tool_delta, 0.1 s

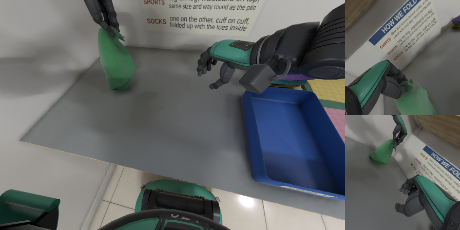R 92 227 268, -17 95 27, -53 -32 79, 36, tips 15 21 125, 21 72 126, 4 72 125, -13 73 121, -28 75 109. L -194 156 434, 9 98 19, -40 21 -89, 5, tips 15 -30 125, 21 -50 126, 3 -49 126, -13 -47 122, -27 -49 109. Base. Head 9 43. Camera 392, -3 84 54, 100 4 0

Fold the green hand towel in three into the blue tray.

R500500500500500500499t500500500i500500500m500500500r500500500l500500500 L500500500500500500495t504464484i498520491m502510494r500501500l499500500 B500500500 E499500
